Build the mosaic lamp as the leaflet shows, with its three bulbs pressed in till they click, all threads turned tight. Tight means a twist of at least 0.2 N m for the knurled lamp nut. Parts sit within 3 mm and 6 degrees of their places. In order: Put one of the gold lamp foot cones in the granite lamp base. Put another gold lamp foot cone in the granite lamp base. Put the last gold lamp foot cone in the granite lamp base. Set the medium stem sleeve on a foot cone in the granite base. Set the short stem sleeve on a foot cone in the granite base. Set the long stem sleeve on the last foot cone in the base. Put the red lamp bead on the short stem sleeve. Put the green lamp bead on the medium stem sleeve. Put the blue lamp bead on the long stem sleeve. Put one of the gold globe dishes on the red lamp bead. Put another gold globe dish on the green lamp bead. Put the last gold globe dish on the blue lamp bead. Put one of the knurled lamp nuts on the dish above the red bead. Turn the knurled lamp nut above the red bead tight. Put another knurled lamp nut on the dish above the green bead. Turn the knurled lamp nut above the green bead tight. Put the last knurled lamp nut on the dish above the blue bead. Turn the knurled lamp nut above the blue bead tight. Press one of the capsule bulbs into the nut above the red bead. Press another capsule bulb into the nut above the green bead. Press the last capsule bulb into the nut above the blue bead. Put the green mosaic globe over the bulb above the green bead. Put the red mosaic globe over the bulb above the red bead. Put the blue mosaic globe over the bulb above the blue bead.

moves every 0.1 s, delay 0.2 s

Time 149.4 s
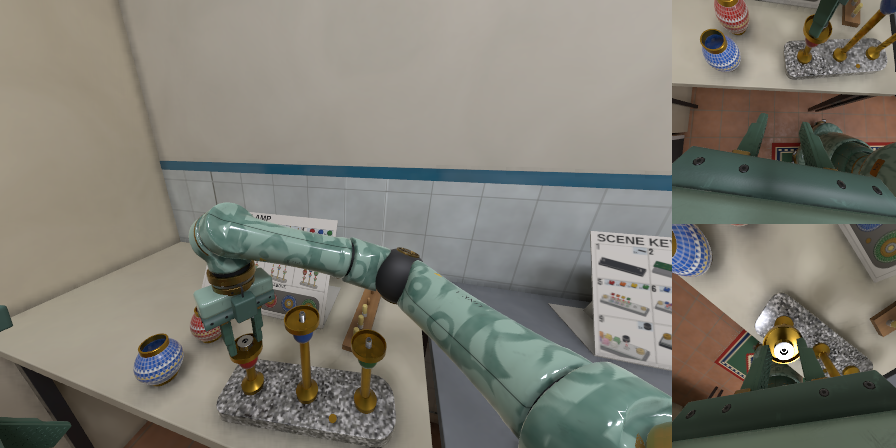C520 R458586328500600499559500581035e527554333 L428577287523587544589500454045e378562209 E464520

R501499499500466500500
R501499499500488500500
hold
R500500499500504500500
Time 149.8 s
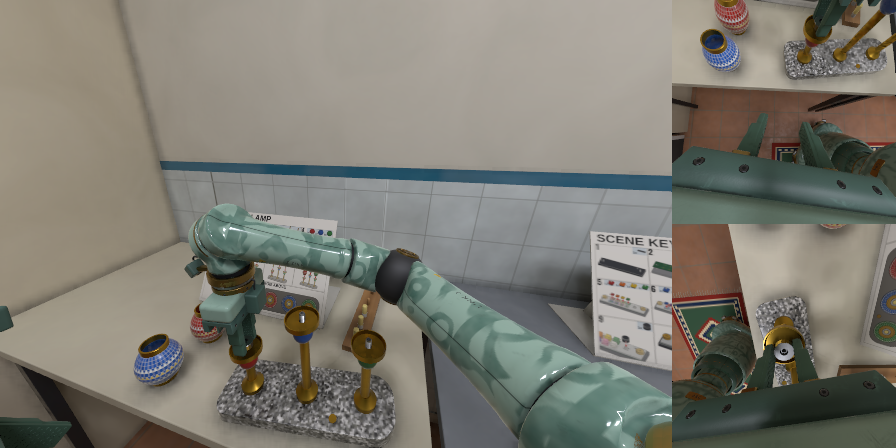C520 R458586328500600500513500599025e527555334 L428578287523587544589500454045e378562209 E464520

R500500499500524500500
R500500499500545500500
R501500499500555500500
R501499499500557500500
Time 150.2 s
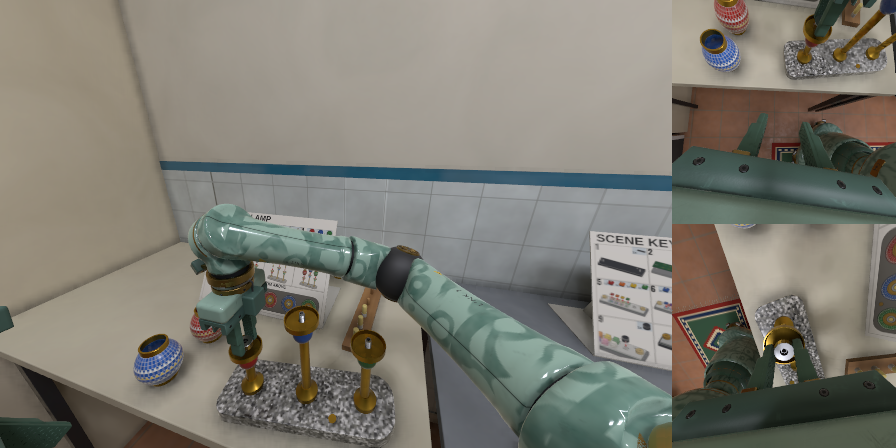C520 R458587328500600500545500590025e528551334 L428578287523587544589500454045e378562209 E464520

R500499499500557500500
R500499499500557500500
R500499499500557500500
R500499499501557500500
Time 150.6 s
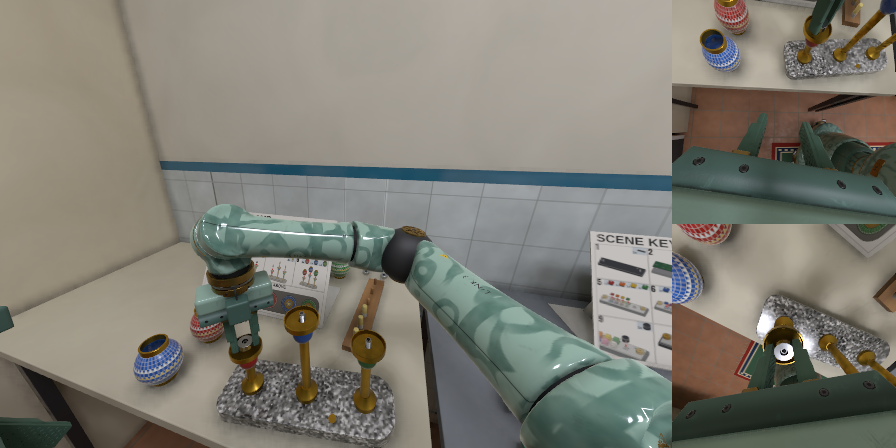C520 R458587328500600500596500526024e530542334 L428578287523587544589500454045e378562209 E464520

R500499499501557500500
R500499499500557500500
R500499499500557500500
R500499499501557500500
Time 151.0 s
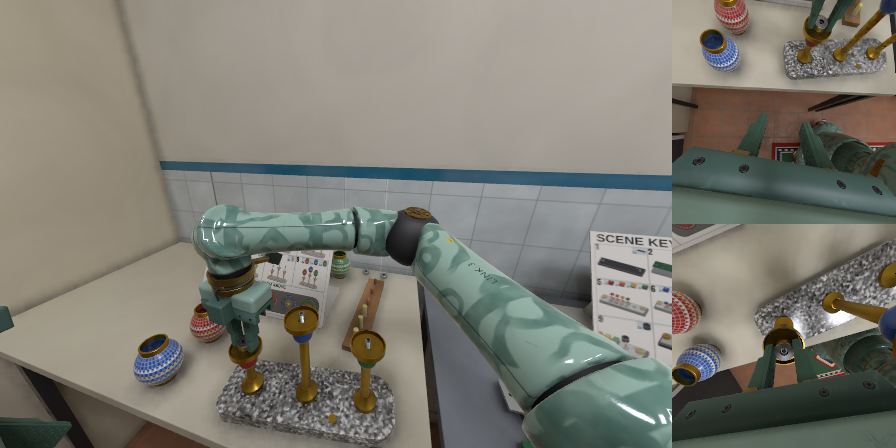C520 R458587328500600500583500445024e531534333 L428578287523587544589500454045e378562209 E464520

R499499499501557500500
R499499499501556500500
R499499500501557500500
R499499500501557500500
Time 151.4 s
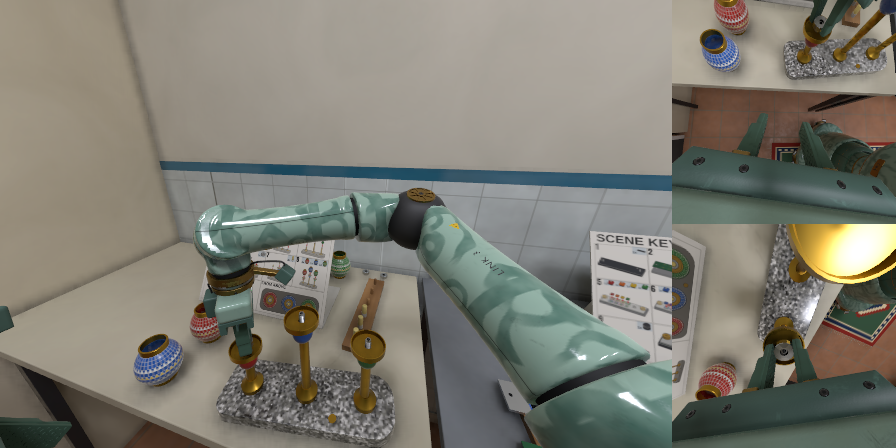C520 R458587328500600500514500401024e530526331 L428578287523587544589500454045e378562209 E464520

R500499500501557501500
R500499500501557501500
R500499500501557500500
R499499500501557500500e496490494
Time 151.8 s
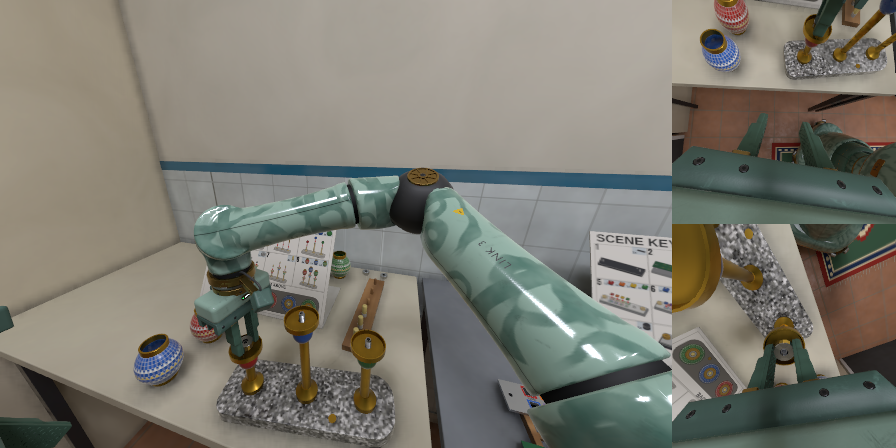C520 R458587328500600500435500424024e530518328 L428578287523587544589500454045e378562209 E464520

R499499500501557500500e499497498
R500499500501557500500e499497498
R500499500501557500500e500498499
R500499500501557500500
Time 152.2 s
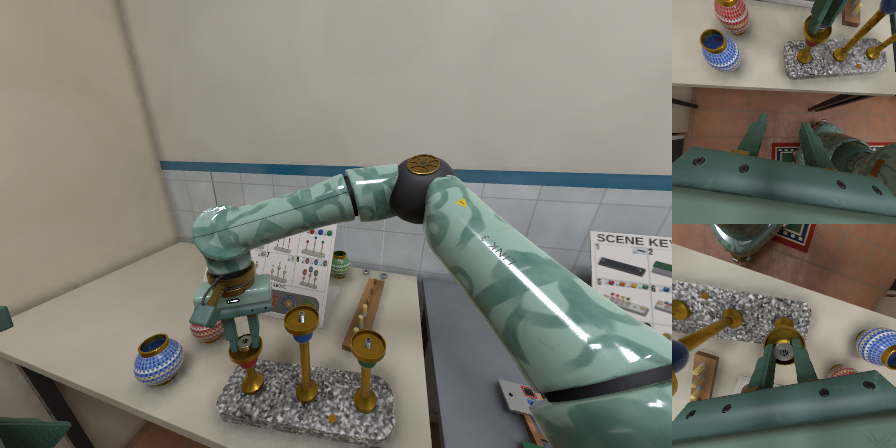C520 R458586327500600500400500498024e529515326 L428577287523587544589500454045e378562209 E464520

R500499500501557500500
R500499500501553500500
R500499500501534500500
hold
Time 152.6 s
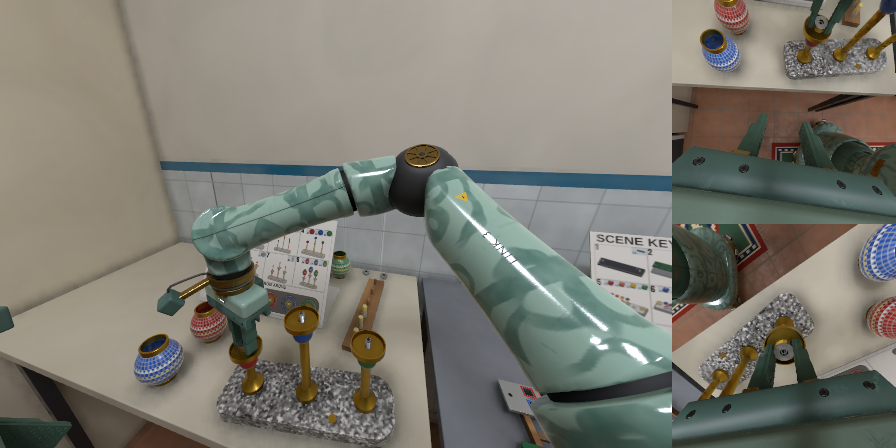C520 R458587328500600500430500572024e527510323 L428578287523587544589500454045e378562209 E464520

R500499500500502500500
hold
hold
R500499500500500500511
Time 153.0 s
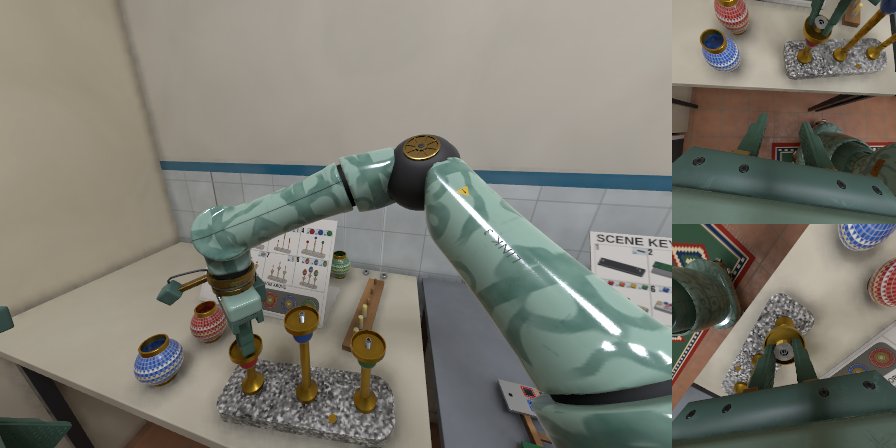C520 R458587328500600500439500579024e527509322 L428578287523587544589500454045e378562209 E464520

hold
hold
hold
R501499499500496500500
R501499499500476500500
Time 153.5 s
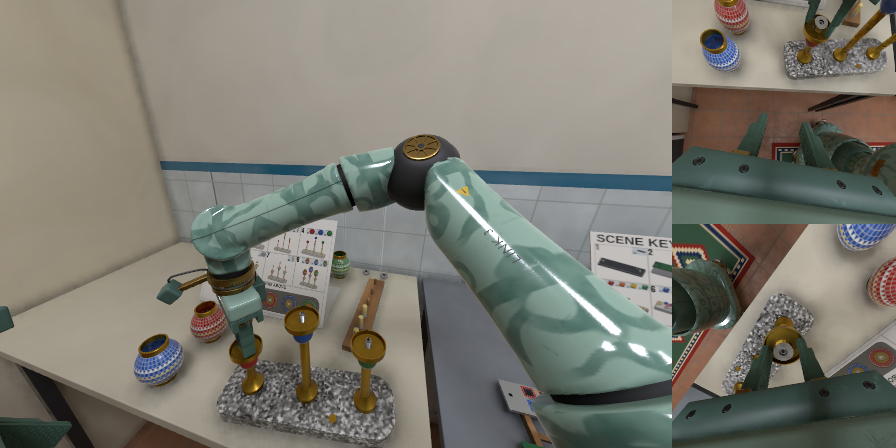C520 R458587328500600500439500579035e527509322 L428578287523587544589500454045e378562209 E464520

R500499499500455500500
R500499500500445500500
R500499500500443500500
R500500500500443500500
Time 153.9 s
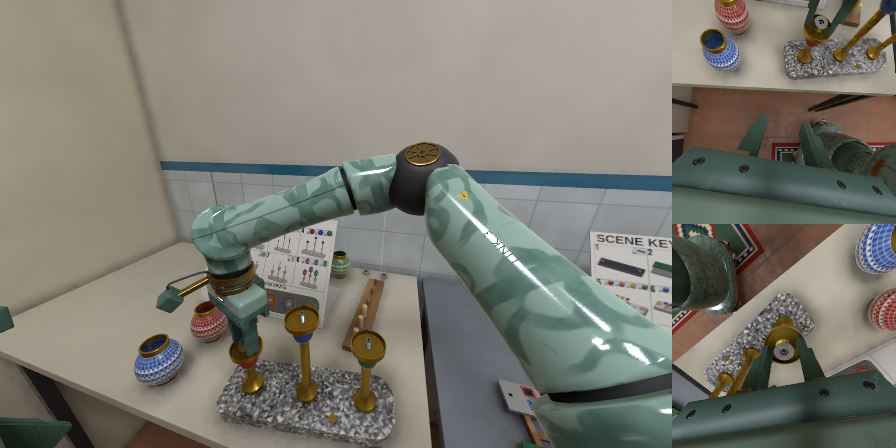C520 R458586327500600500411500546035e529515326 L428578287523587544589500454045e378562209 E464520

R501500500500443500500
R501500500500443500500
R501499500500443500500
R500499499500444500500
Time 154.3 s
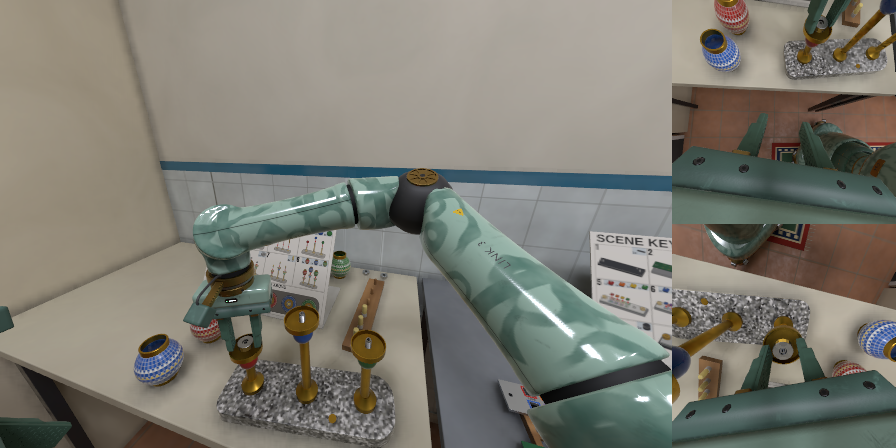C520 R458586328500600500407500463035e531524330 L428578287523587544589500454045e378562209 E464520

R500500499500443500500
R500500499500443499500
R500500499500443499500
R500500499500443500500
